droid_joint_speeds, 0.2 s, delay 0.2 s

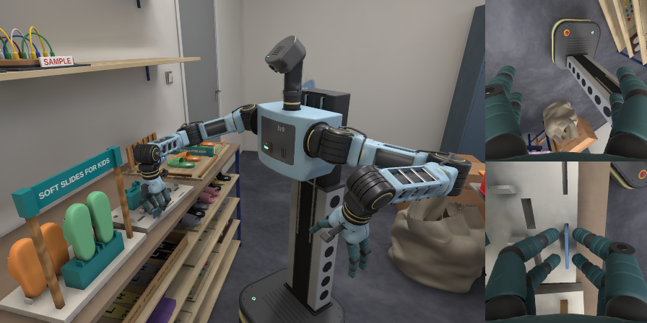R joints 72 31 -71 80 -106 97 96, 537 -161 48, -3 -1 -100, -63 78 1, 14, tips 19 -15 131, 19 15 131, -19 15 131, -19 -15 131. L joints 101 118 -92 123 -68 104 -78, 243 414 137, -13 -37 -92, 6 -93 36, 112, tips 19 66 131, 19 -66 131, -19 -66 131, -19 66 131. Torso joints 658. Base. Camera 735 791 594, -48 -80 -37, -85 52 -2

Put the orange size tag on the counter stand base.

[0.15, 0.00, 0.08, 0.02, 0.10, 0.18, 0.02, 0.87, 0.000, 0.000, 0.000, 0.000, 0.000, 0.000, 0.000, 0.000, 0.000, 0.000, 0.000, 0.000, 0.00, 0.00, 0.00, 0.00, 0.00, 0.00, 0.00, 0.00, 0.000, 0.000, 0.000, 0.000, 0.000, 0.000, 0.000, 0.000, 0.000, 0.000, 0.000, 0.000, 0.000, 0.000, 0.000, 0.00]
